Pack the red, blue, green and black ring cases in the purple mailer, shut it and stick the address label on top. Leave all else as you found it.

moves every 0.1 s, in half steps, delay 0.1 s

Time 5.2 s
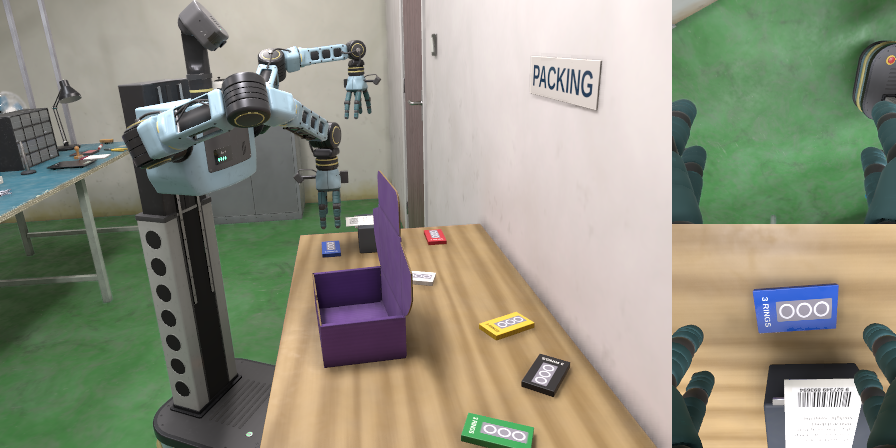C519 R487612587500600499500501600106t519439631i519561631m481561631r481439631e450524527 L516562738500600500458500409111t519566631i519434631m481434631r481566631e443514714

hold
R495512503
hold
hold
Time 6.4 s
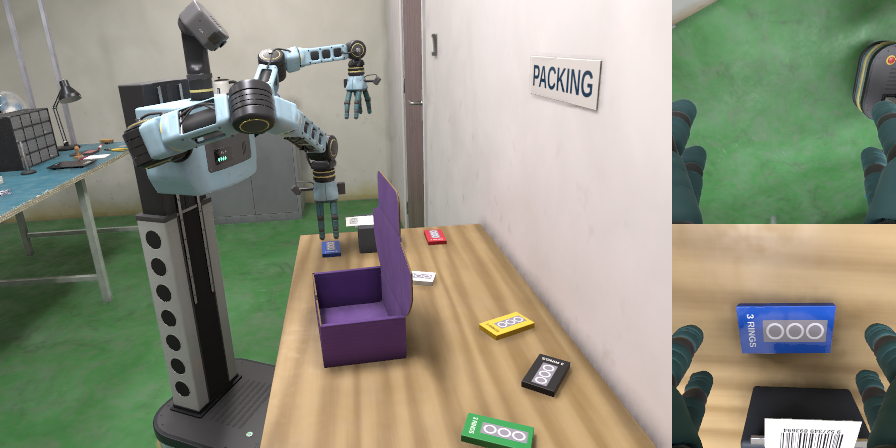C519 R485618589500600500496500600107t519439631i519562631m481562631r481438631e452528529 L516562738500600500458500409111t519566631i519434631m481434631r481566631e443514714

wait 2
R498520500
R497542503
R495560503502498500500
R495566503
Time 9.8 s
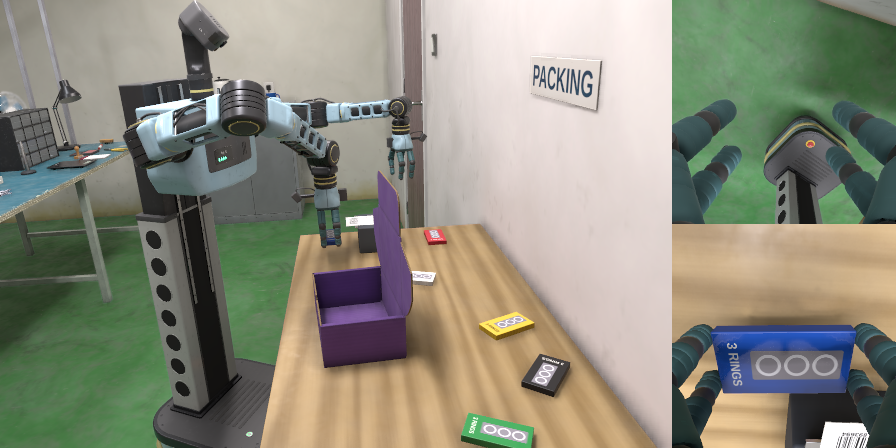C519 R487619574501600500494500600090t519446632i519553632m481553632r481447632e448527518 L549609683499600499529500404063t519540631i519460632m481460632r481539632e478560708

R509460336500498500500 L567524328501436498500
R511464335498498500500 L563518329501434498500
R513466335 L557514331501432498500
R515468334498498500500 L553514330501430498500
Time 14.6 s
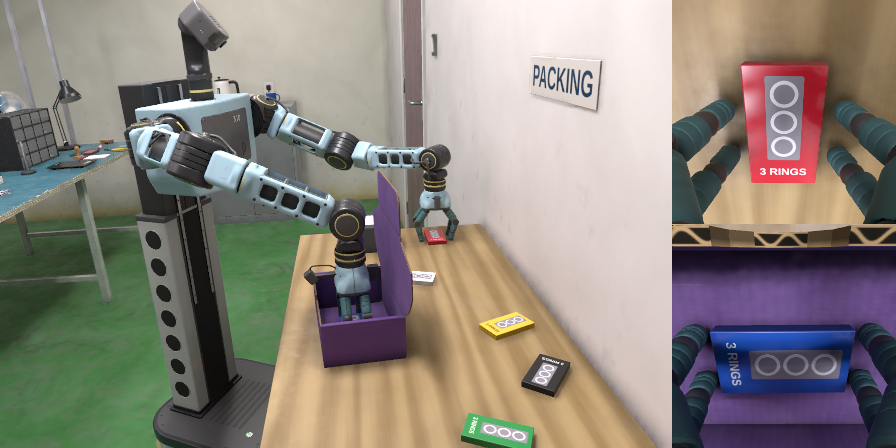C519 R499632480500600500489500599104t519439632i519559632m481559632r481440632e429546492 L561633598500600500600500498064t519541631i519460632m481460632r481540631e498577643

R490400500t500498499i500502499m500503499
R475376500t500501500m500499500
R437376496e423444460 Li500499499m500499499r500501499
R399394491500498502500e388456450
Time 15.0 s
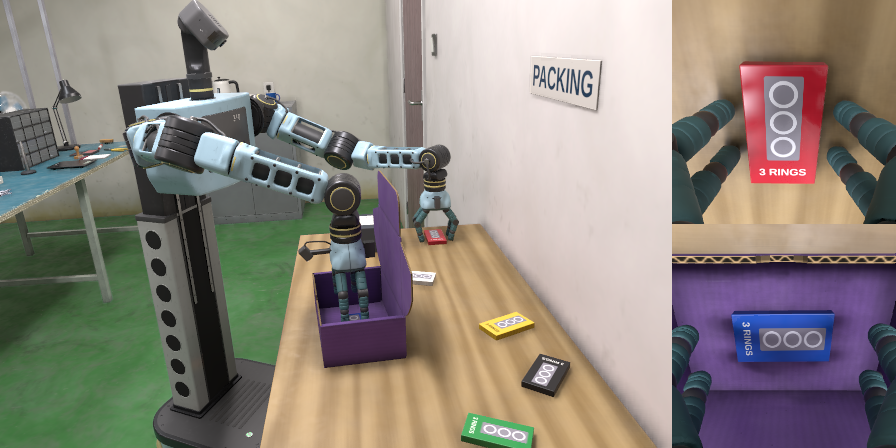C519 R497617480500600500489500599111t519436631i519563631m481564631r481437631e426539490 L561633598500600499600500498065t519541631i519459631m481460631r481540631e498576643

R367436486t500501500 Lt500501500
R348476484e347510450
R340512484502498501500
R338532484
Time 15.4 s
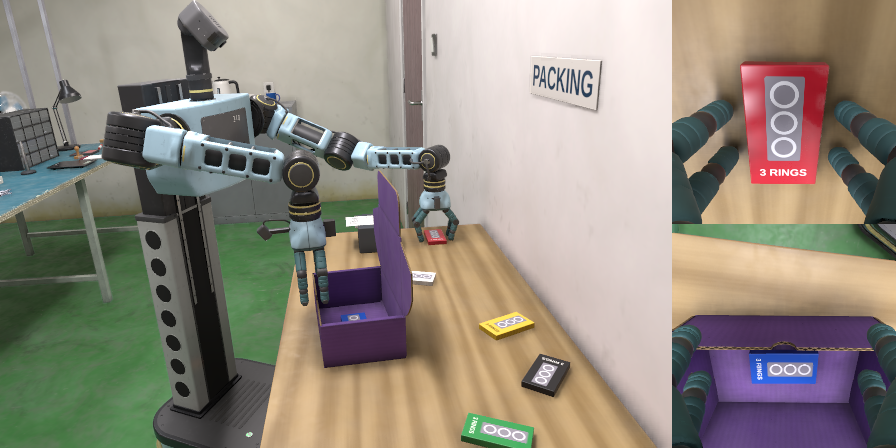C519 R477607477500600500488500599109t519437631i519563631m481563631r481437631e405534481 L561633598500600500600500498066t519541631i519459631m481459631r481541631e498577643

R336536485500496502500
R341532486 Li500500501
R358528488
R385522492
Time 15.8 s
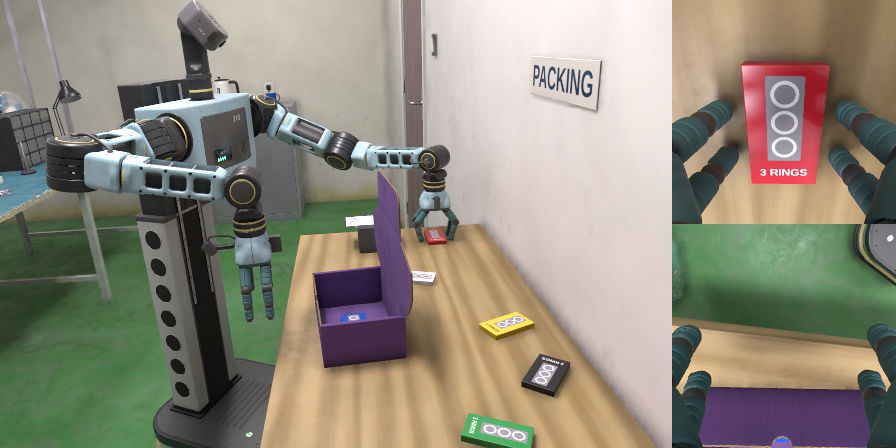C519 R452613475501600500486500599109t519437631i519563631m481563631r481437631e379542479 L561633598500600500600500498066t519541631i519458631m481459631r481541631e498577643

R423516495
hold
hold
hold
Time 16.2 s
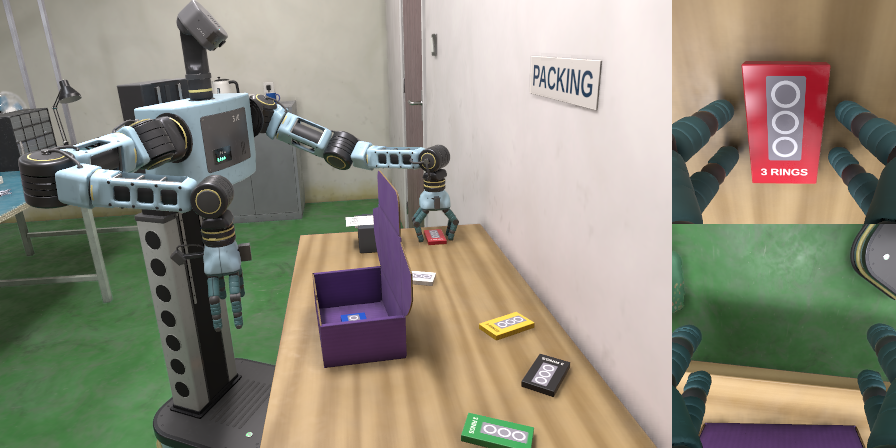C519 R440615474500600500486500599109t519437631i519563631m481563631r481437631e365548482 L561633598500600500600500498066t519541631i519459631m481459631r481541631e498577643

Lt500499500
hold
Lt500494500i500506500m500507501r500493501
L499500504t500488500i500512500m500512501r500488501
L499500506m500511500
L500502508t500497499i500505499m500505499r500495499
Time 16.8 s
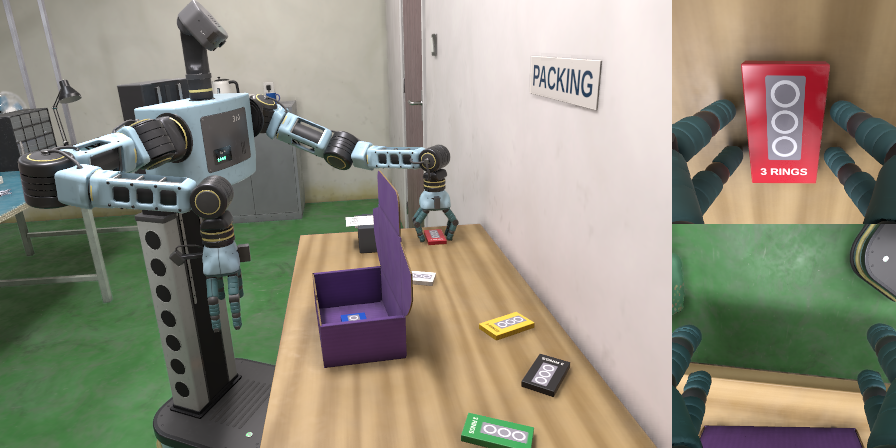C519 R439615473499600500486500599109t519437631i519563631m481563631r481437631e364549482 L561633598500600500600500498057t519536631i519462631m481464631r481536631e498577643

Lt500498499i500505499m500506499r500494499
Lm500505499
Lt500497500i500504500
hold
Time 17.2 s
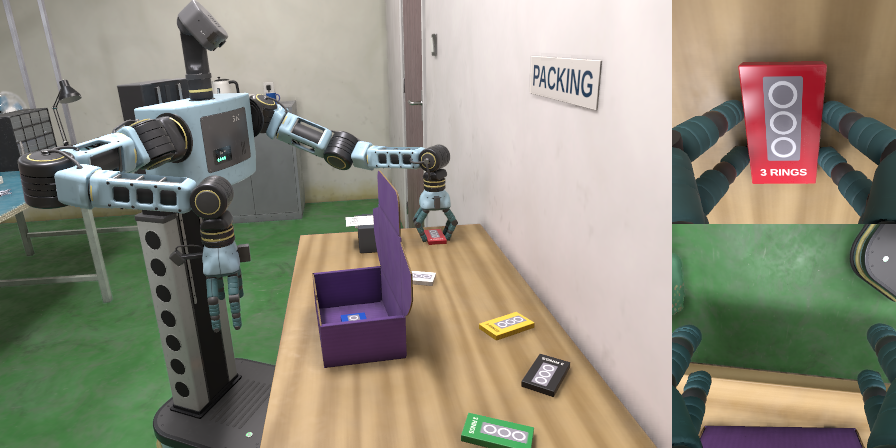C519 R439615473499600500486500599109t519437631i519563631m481563631r481437631e364549482 L561633599500600499600500498048t519532630i519467631m481468631r481532631e498577643

L497496505
L497470503500502500500
L494436499
L478394487500506500500e514474517
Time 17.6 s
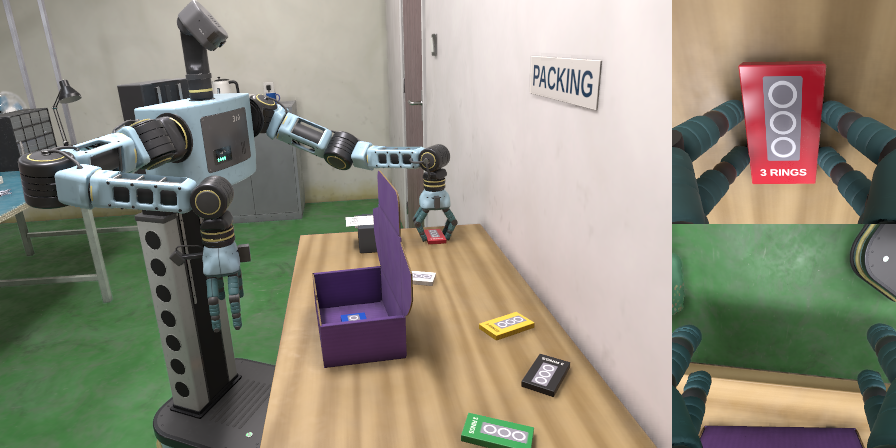C519 R440615473499600500486500599109t519437631i519563631m481563631r481437631e364549482 L561632599500600500600500498047t519531631i519467631m481468631r481532631e498577644

L460370477500508500500e519468518
L450370473500510500500e519462520
L453388474500510502500e518456514
L467426483e514464507
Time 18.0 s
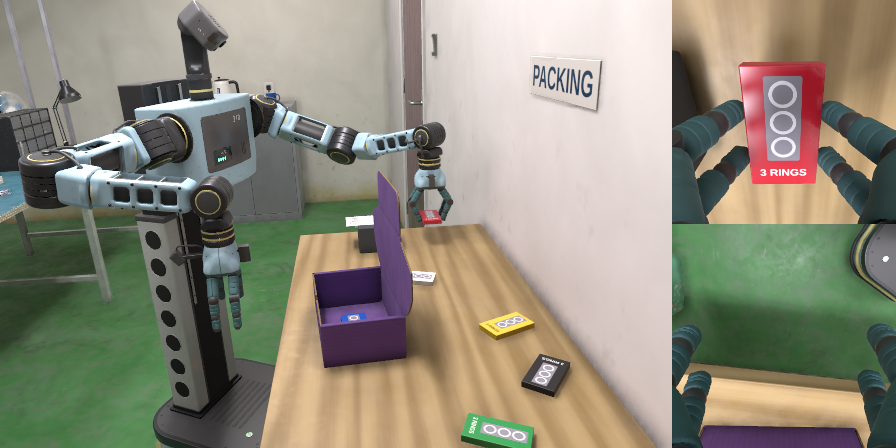C519 R439615474499600500486500599109t519437631i519563631m481563631r481437631e364549482 L556614596501600499600499494047t519531631i519467631m481468631r481532631e500573647

L482460492
hold
L496494501
hold
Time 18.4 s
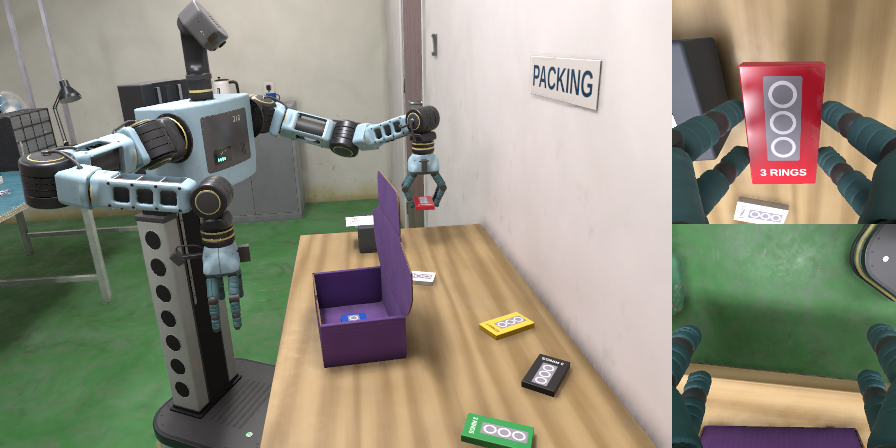C519 R439615473499600500486500599109t519437631i519563631m481563631r481437631e364549482 L552605593500600500600500491047t519531631i519467631m481468631r481532631e502569649

hold
hold
B500497502
B501491507
B502485512
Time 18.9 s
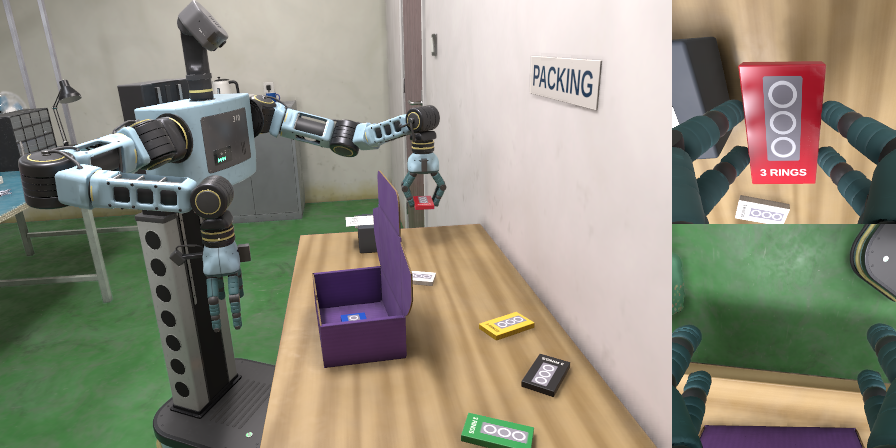C519 R440615473499600500486500599109t519437631i519563631m481563631r481437631e364549482 L552605593500600500600500491047t519531631i519467631m481468631r481532631e502569648

B502479516
B502473520
B503467525
B505461530
